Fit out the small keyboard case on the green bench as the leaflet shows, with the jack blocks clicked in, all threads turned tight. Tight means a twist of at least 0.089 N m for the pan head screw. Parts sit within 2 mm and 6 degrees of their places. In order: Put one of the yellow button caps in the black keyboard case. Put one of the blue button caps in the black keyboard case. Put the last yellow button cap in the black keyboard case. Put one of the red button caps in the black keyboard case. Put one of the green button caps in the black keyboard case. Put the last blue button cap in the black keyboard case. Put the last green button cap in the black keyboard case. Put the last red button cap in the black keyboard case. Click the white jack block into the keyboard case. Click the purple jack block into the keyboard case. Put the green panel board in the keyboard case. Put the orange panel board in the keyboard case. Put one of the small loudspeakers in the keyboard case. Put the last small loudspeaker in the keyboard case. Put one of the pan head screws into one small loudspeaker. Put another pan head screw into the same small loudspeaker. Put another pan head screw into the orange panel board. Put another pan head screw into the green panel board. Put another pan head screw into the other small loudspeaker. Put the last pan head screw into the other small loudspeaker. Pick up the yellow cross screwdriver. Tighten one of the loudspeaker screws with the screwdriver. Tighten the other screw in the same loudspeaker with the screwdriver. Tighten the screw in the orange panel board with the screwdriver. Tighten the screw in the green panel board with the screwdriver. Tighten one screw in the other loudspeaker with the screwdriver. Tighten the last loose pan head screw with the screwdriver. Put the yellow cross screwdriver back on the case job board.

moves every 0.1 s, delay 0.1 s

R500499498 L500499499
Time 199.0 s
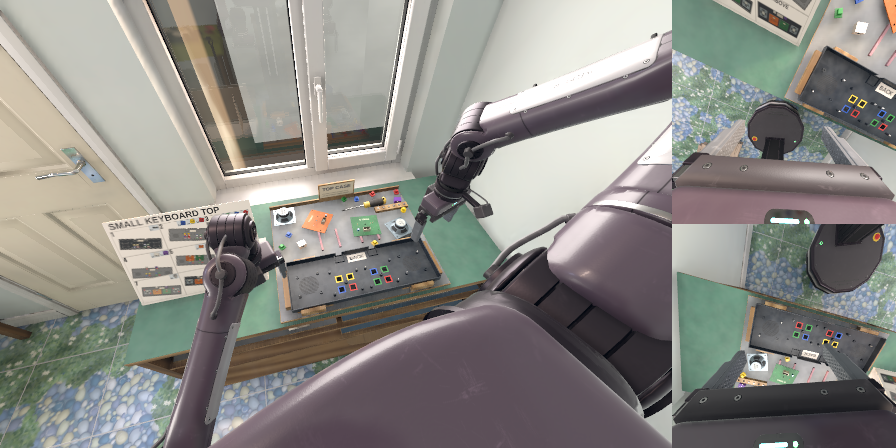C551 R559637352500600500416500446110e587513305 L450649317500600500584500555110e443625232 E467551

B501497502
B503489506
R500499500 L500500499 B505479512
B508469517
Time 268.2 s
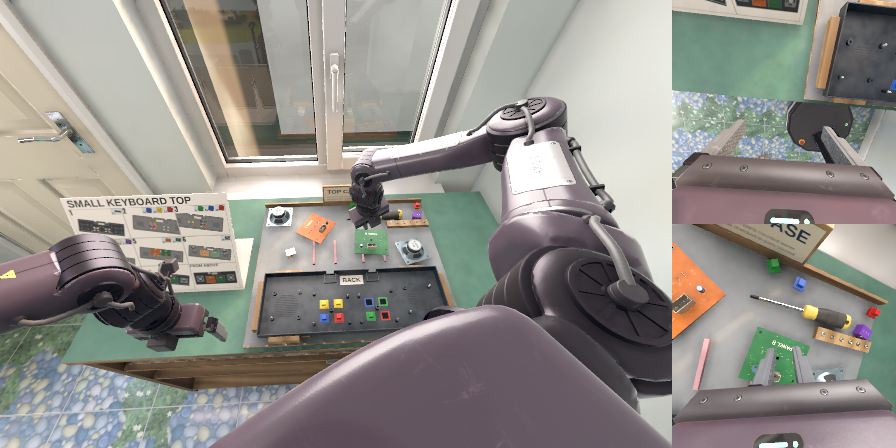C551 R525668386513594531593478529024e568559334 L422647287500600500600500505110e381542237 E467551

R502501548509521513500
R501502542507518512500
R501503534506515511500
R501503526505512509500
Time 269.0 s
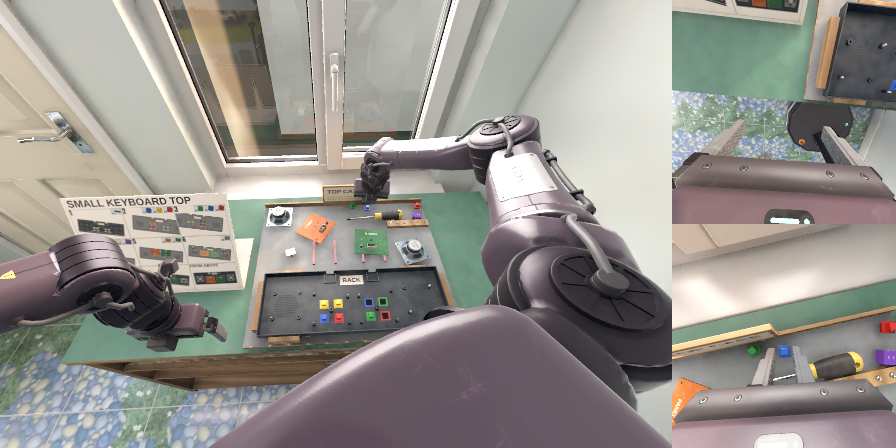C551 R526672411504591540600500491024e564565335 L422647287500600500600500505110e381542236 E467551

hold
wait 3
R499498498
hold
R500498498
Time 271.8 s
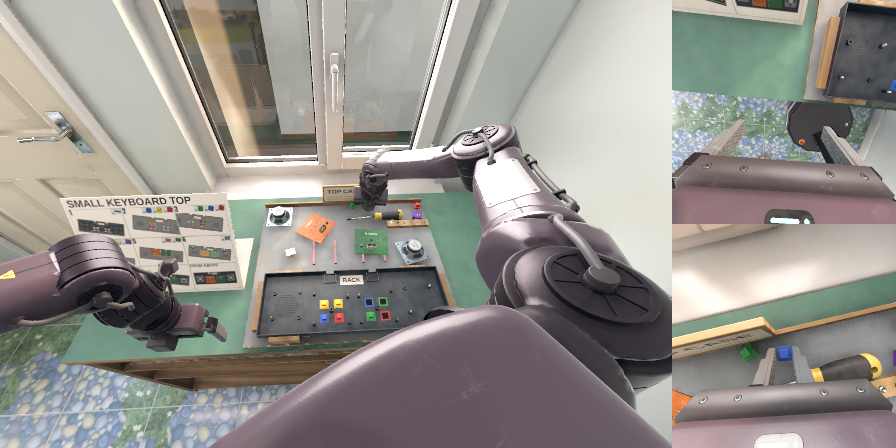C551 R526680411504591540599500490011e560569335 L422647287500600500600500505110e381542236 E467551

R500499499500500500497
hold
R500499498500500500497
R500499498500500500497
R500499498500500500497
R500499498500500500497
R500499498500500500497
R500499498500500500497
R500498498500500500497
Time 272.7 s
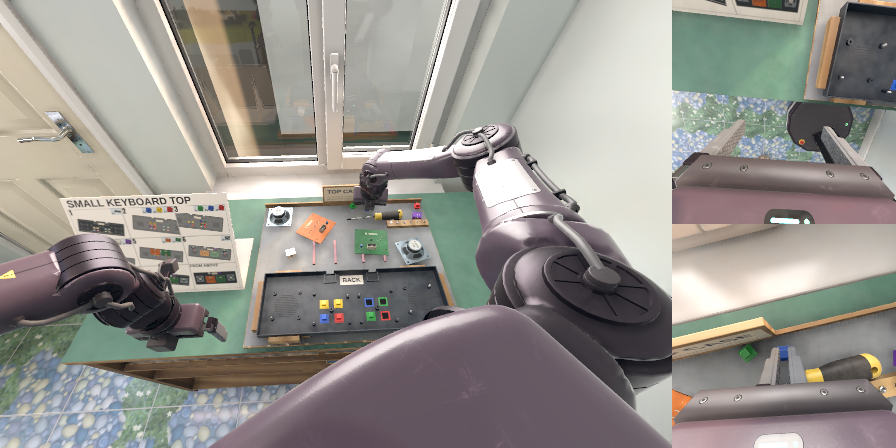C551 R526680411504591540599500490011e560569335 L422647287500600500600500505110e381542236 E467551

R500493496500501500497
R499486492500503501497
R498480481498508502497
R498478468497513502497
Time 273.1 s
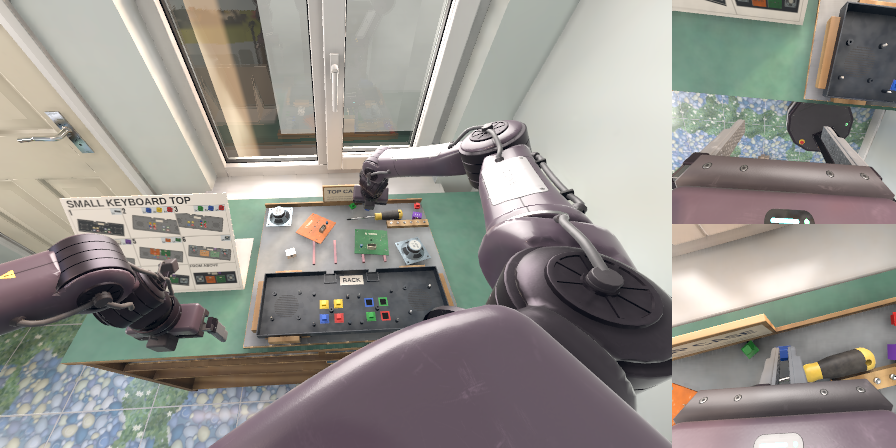C551 R526675407505592539599501484011e564566335 L422647287500600500600500505110e381542236 E467551

R498481458497518501497
R497485451496521501497
R497488449496523502497
R497491448496524501497e501498500
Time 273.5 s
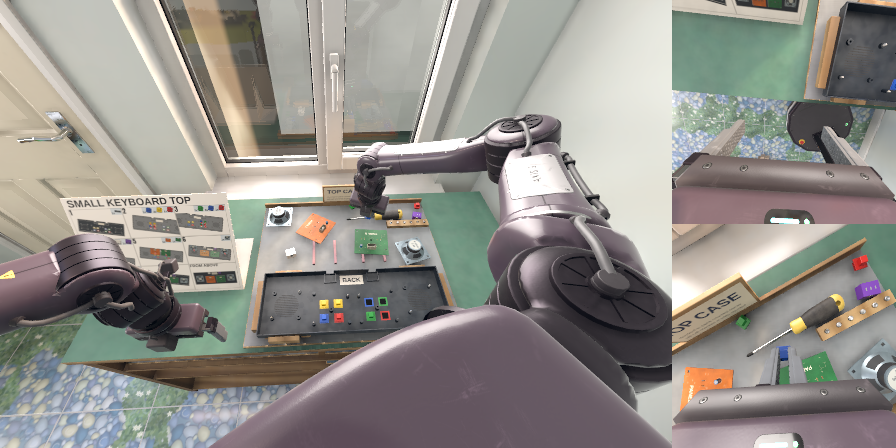C551 R524668387513594531589503455011e571564333 L422647287500600500600500505110e381542237 E467551

R497494447497524500497e496499502
R496495447498524500497
R496497446498524499497
R497498445498523498497e485501506
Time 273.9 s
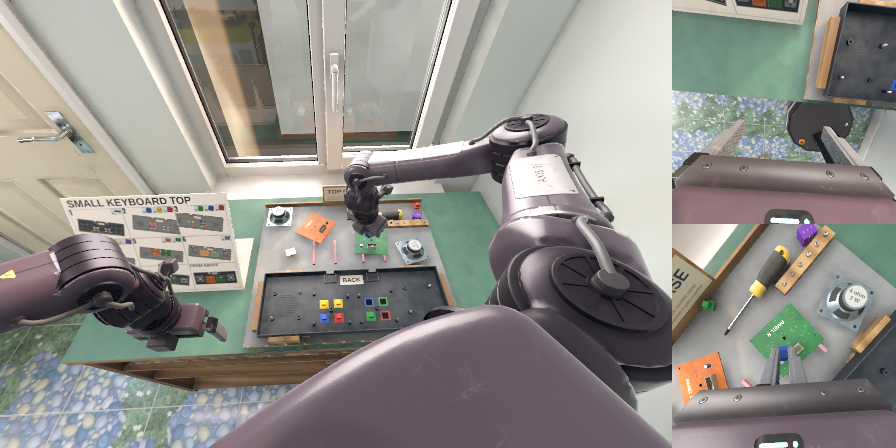C551 R523666365523595522568501427011e570564333 L422647287500600500600500505110e381542237 E467551

R496499446499523498497e480496508
R496500446500524498497e474493509
R496502446500524497497e468491510
R497503448500523496497e465490510
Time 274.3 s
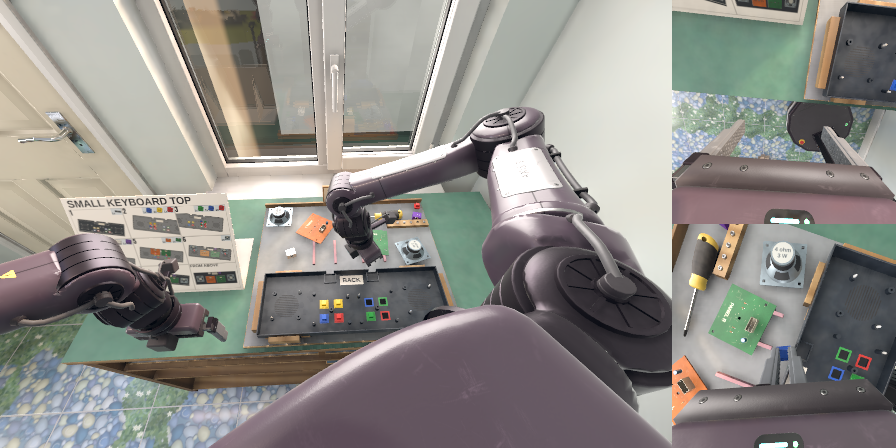C551 R521667342532594512539499408011e560561337 L422647287500600500600500505110e381542237 E467551

R497504453501521496497e465493508
R498505459501519496497e466497505
R498506467501515497497e475502503
R499507474501511498497e484508501
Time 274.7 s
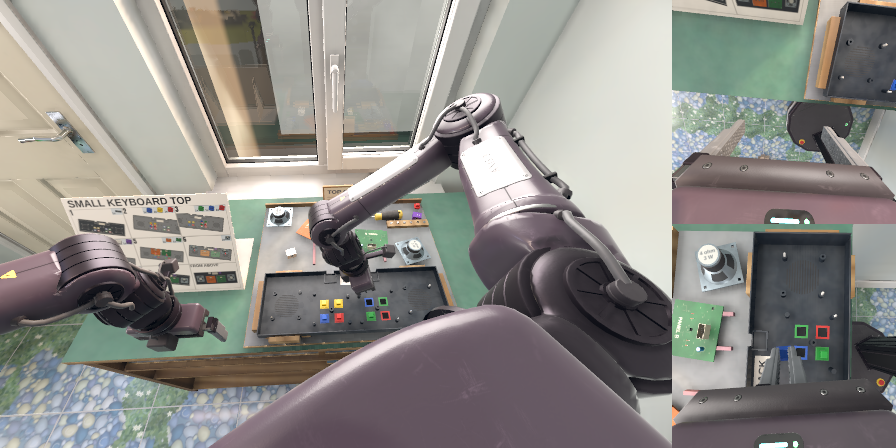C551 R520669324539592504512500401011e547560339 L422647287500600500600500505110e381542237 E467551

R500508483501507499504e489509500
R500507492500504499500
R500504497
hold
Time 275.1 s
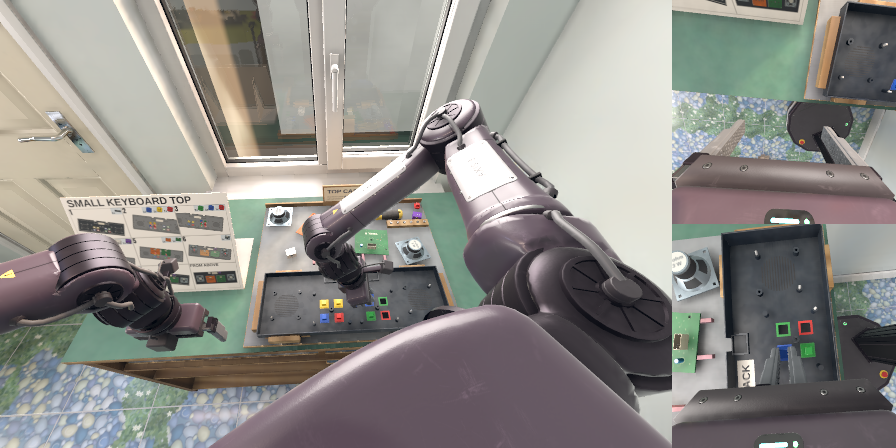C551 R520671320541591502504500400011e544562339 L422647287500600500600500505110e381542237 E467551

hold
R500499499
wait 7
R501500499
hold
hold
hold
hold
hold
hold
R500503500
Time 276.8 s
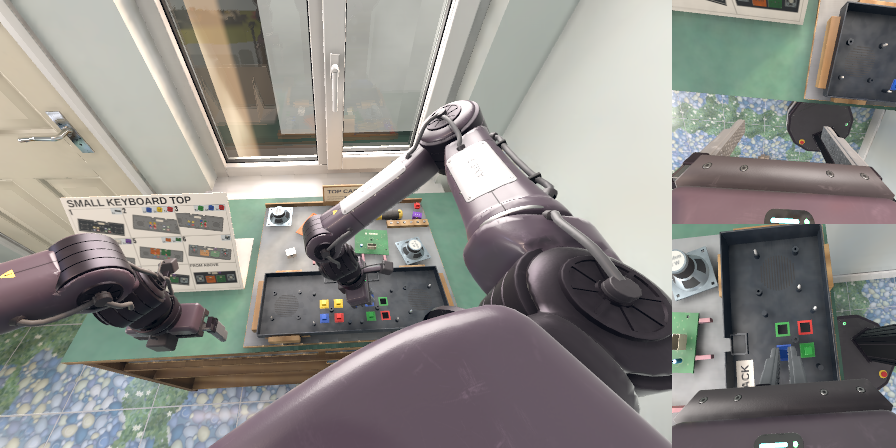C551 R520672320541591502505500400011e544562339 L422647287500600500600500505110e381542237 E467551

R501507500
R501509499
R500509499
R500508499501499500500
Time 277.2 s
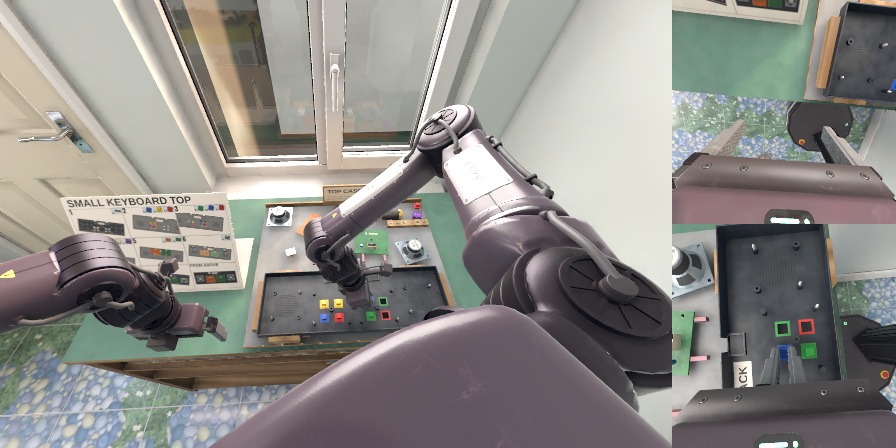C551 R520675320541591501505500400011e543564339 L422647287500600500600500505110e381542237 E467551

R500507499
R500505499
R501503499
hold
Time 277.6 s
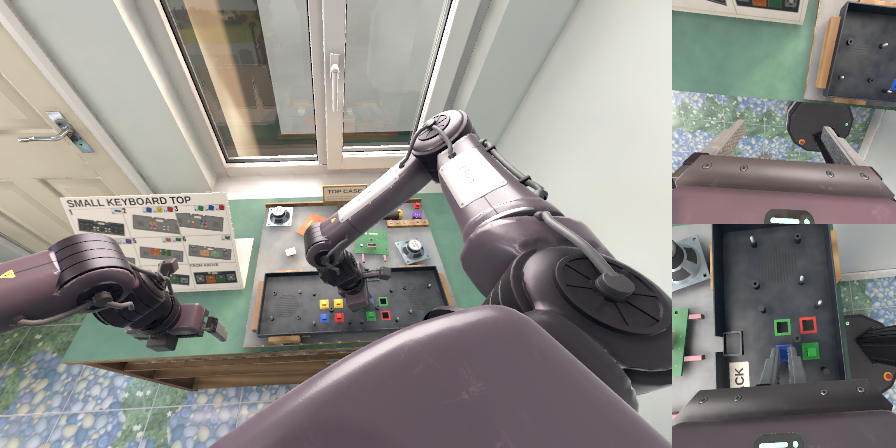C551 R520678320541591503505500400011e542566339 L422647287500600500600500505110e381542237 E467551

hold
R501501499500500501513
hold
hold
R501500500
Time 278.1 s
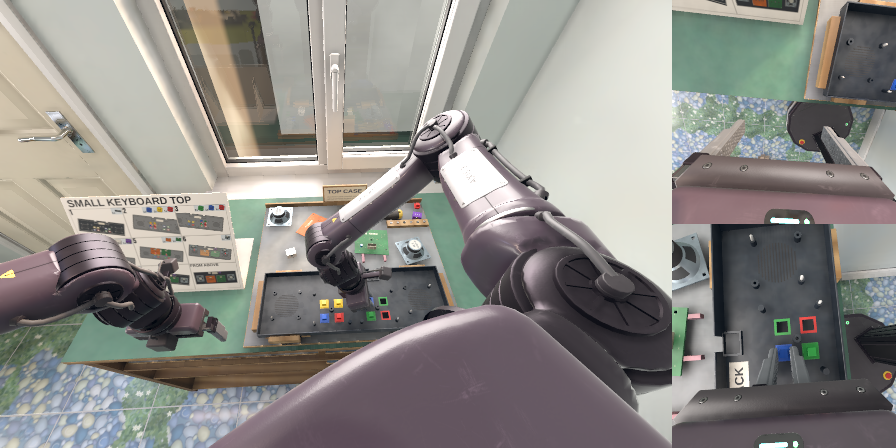C551 R520678320540592502505500400024e543566339 L422647287500600500600500505110e381542237 E467551

R500499500
hold
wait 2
R500492499
R500482501500501500500
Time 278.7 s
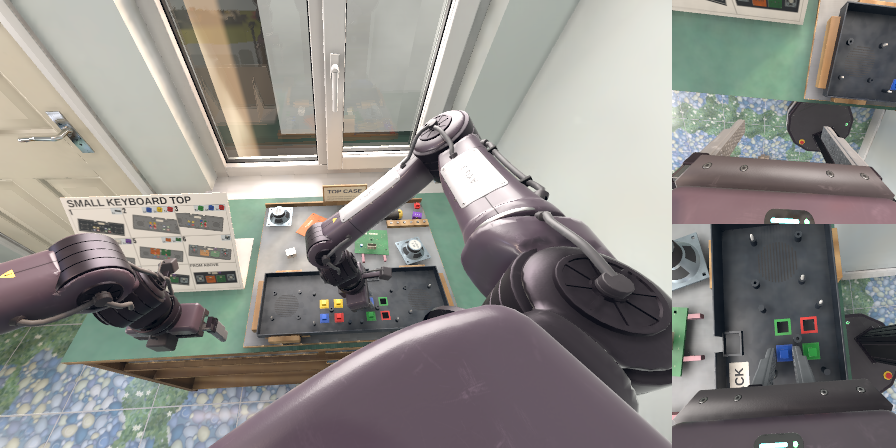C551 R520678320540592502505500400024e543566339 L422647287500600500600500505110e381542237 E467551

R500470505502502501500
R500461511503504502494e514472501
R499458520505506504500e520465499 Le501500502
R498459529507509506500e522463496
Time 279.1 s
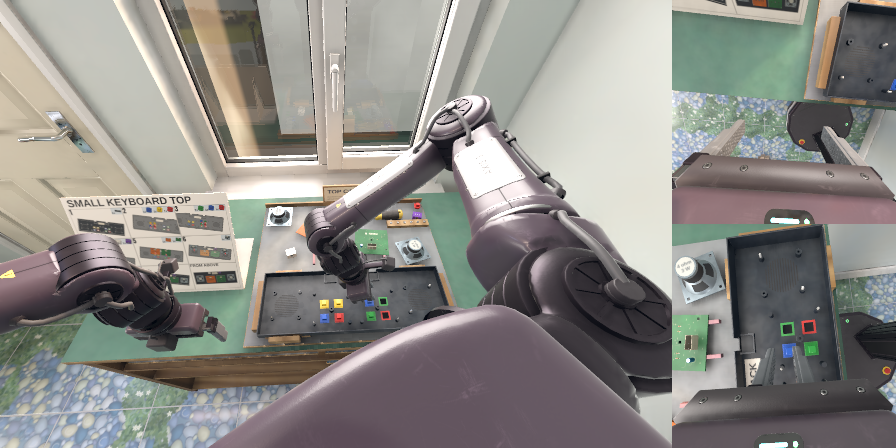C551 R520666323539592503502503400024e548558339 L422647287500600500600500505110e381542237 E467551

R497464536508511508500e527470493
R497469541508512509500e530480491
R498476543508513510500e528490491
R497481543509513510500e523496492
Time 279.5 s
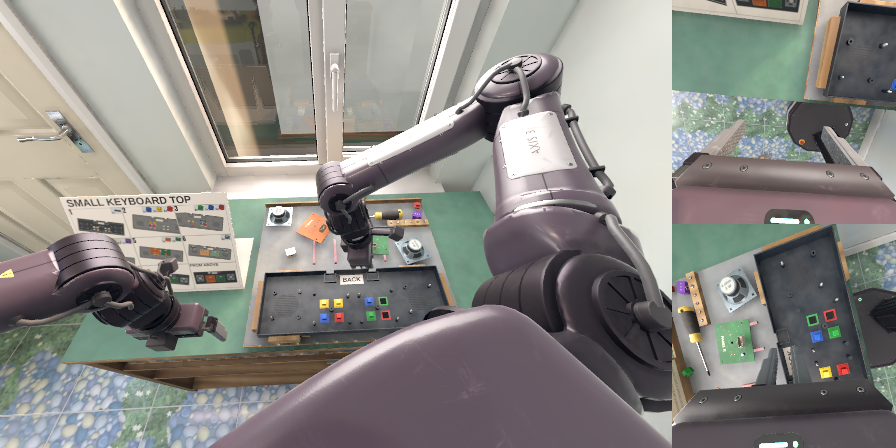C551 R519649341527596509483514403018e564544335 L422646287500600500600500505110e381541237 E467551

R497486543508513510500
R496489543508513511500
R496492543507513511500
R497495543507513511500
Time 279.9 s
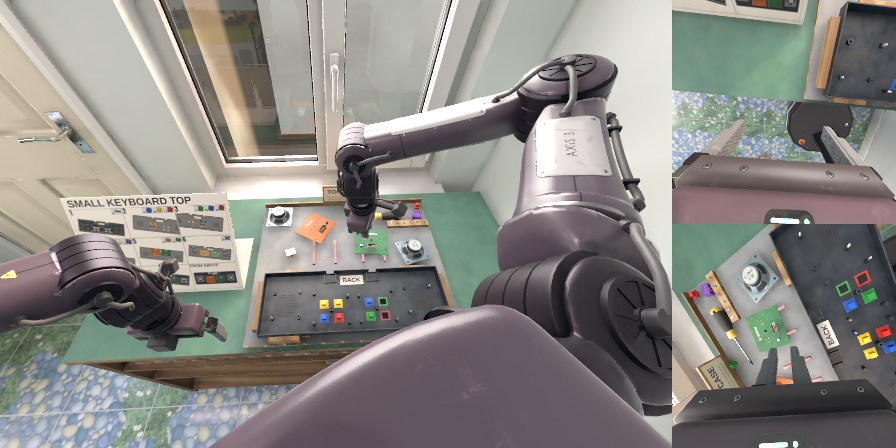C551 R517644360514598517461521410018e573545332 L422647287500600500600500505110e381542237 E467551

R497498542506514511500
R496500542506514512500
R496503543506513512500
R496506543505513512500
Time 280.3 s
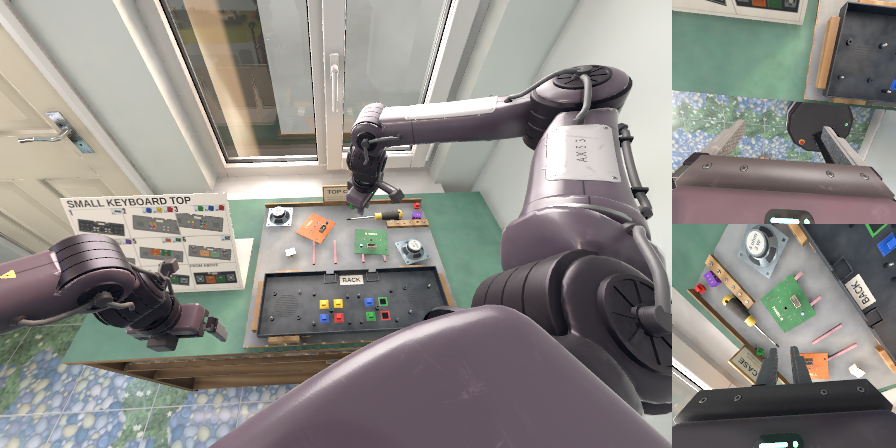C551 R516644380501597523439519423018e575548331 L422647287500600500600500505110e381542237 E467551

R496510542504513513500
R496514542504513513500e491509505
R496520541504513513500e485512508
R495527539503511512500e481517510
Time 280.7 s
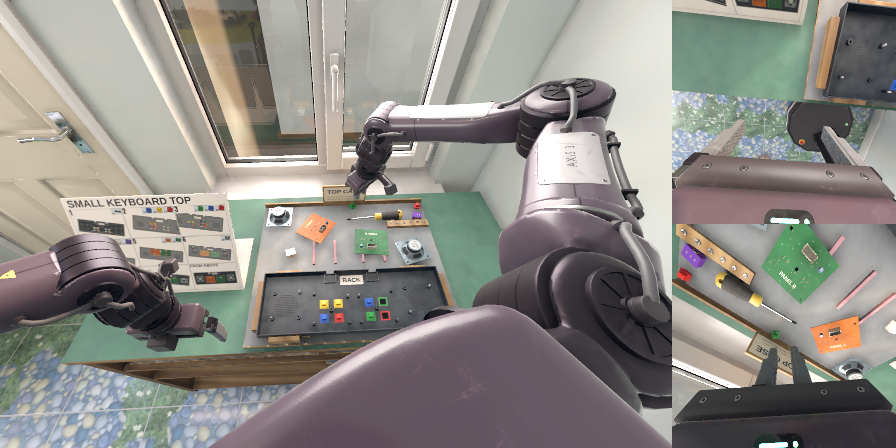C551 R514649399488595530422510438018e572552332 L422647287500600500600500505110e381542237 E467551

R496532530502509510500e479520508
R497534521502507508500
R498531510
R499527502501501502500
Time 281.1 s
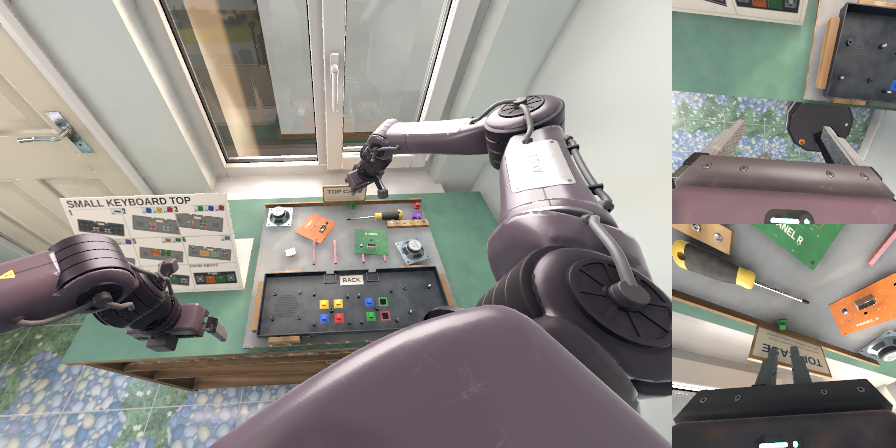C551 R513663412480592535414500449018e565561335 L422647287500600500600500505110e381542236 E467551

R498519498
R499512497
hold
hold
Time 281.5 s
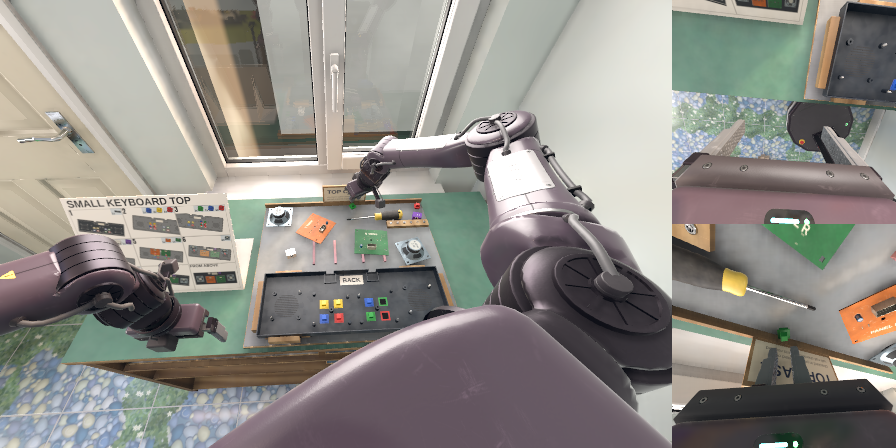C551 R513671412479591535414500449018e563564335 L422647287500600500600500505110e381542236 E467551

hold
R500499499
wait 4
R500498498
hold
R500498498
hold
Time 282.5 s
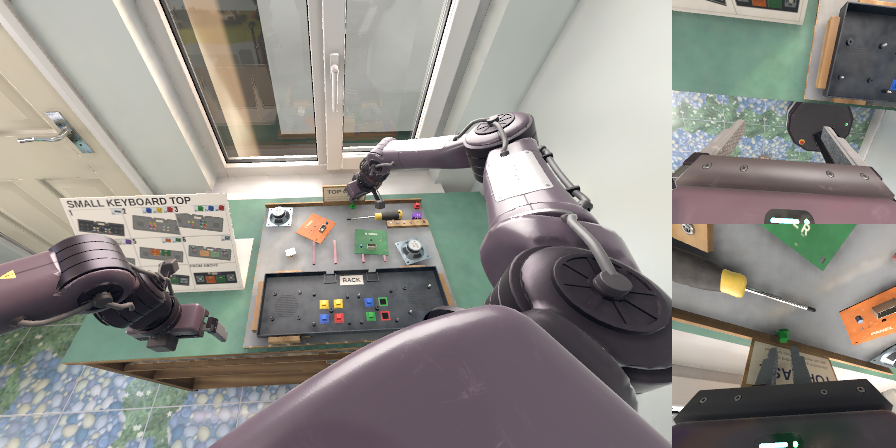C551 R513671412479591535414500449018e563564335 L422647287500600500600500505110e381542236 E467551

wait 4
R500499499500500500506
hold
R499498498
hold
hold
hold
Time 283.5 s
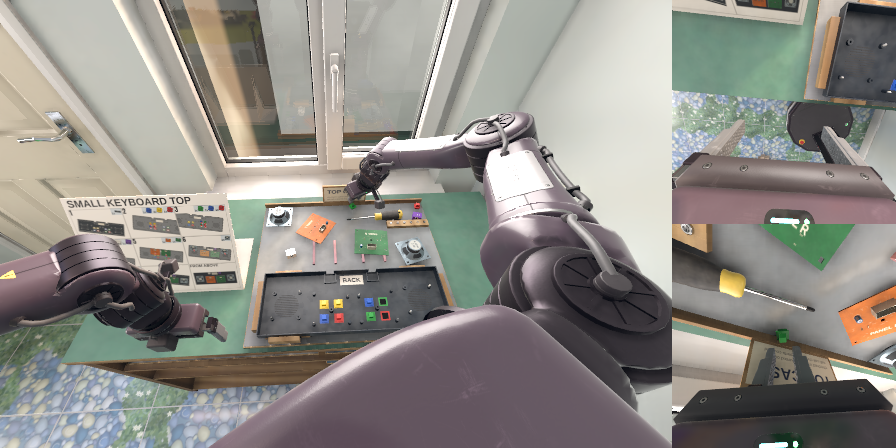C551 R513671412479591535414500449024e563564335 L422647287500600500600500505110e381542236 E467551

R500501499
R501505498500501500500
R501509498
R500512498500501499500
R499511498500501499500
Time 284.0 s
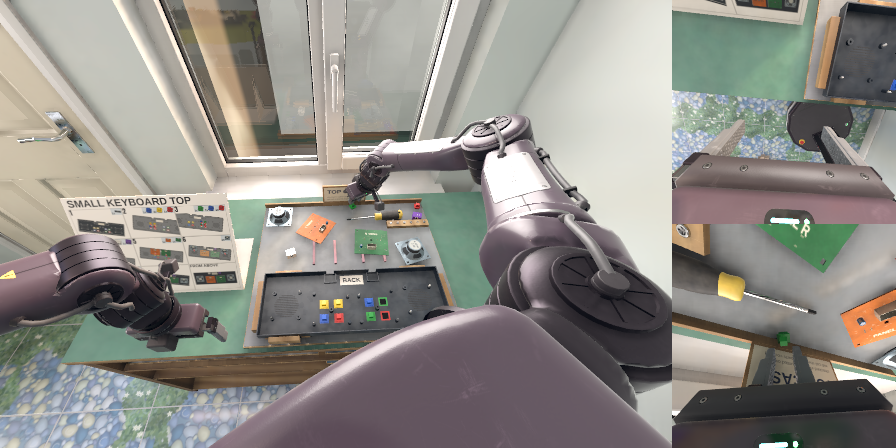C551 R513674412479591535414500450024e562566335 L422647287500600500600500505110e381542237 E467551

R500509498
R500506498
R500504498
R500502498
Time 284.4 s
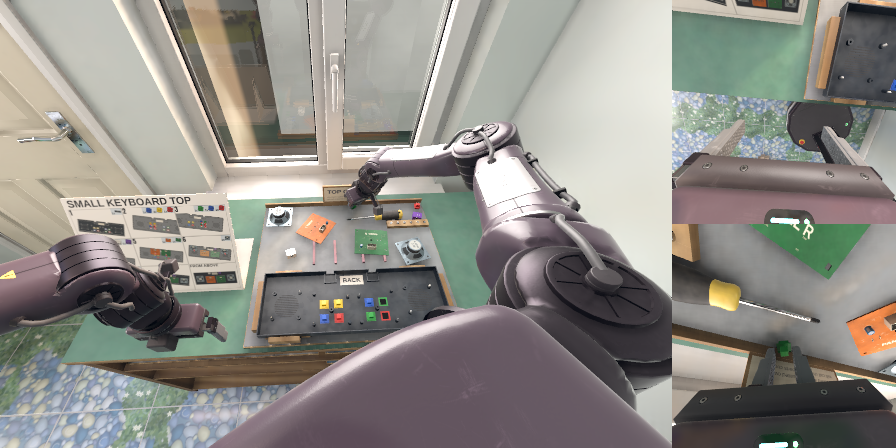C551 R513678412480591535413500450024e559569336 L422647287500600500600500505110e381542236 E467551

hold
hold
R500498499500500500485
hold
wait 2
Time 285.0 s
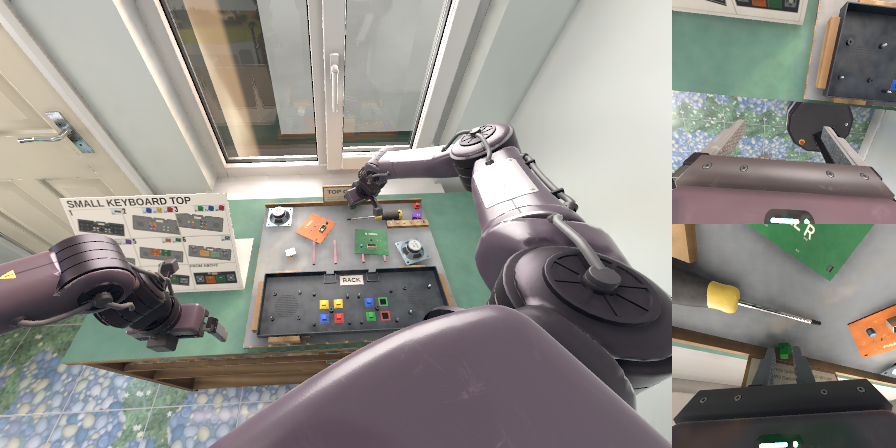C551 R513679412480592535413500450024e559569336 L422647287500600500600500505110e381542236 E467551

hold
hold
R500499499500500500497
R500499499500500500497
